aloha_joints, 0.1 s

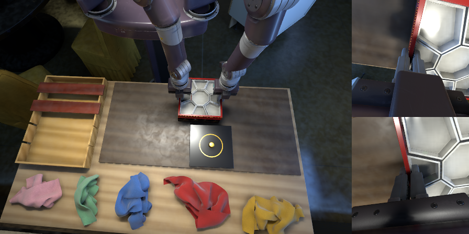R joints -54 56 18 93 2 13 51, 289 126 892, -1 0 -100, 0 100 0, 9. L joints 28 38 42 108 -2 -9 -27, 288 312 892, 1 0 -100, 0 -100 0, 9. Torso joints 849. Base. Camera 664 157 1645, -34 -5 -94, -7 100 -3
[0.497, 0.665, 0.737, 1.885, -0.031, -0.150, -0.464, 0.10, -0.937, 0.979, 0.307, 1.631, 0.039, 0.226, 0.895, 0.10, 0.849, 0.000, 0.000, 0.000]

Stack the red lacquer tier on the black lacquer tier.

[0.488, 0.690, 0.736, 1.862, 0.019, -0.145, -0.510, 0.00, -0.940, 1.000, 0.309, 1.616, 0.001, 0.215, 0.933, 0.00, 0.849, 0.000, 0.000, 0.000]
